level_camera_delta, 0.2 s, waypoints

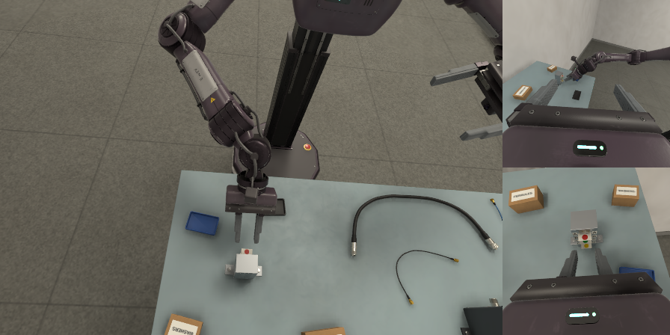R 56 619 167, -1 74 -67, -100 0 2, 33. L 399 315 330, -94 30 -15, -18 -9 98, 110. Camera 1542, 9 86 50, 99 -10 0

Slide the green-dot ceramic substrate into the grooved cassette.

R500492523500500500500 L500500500500500500500
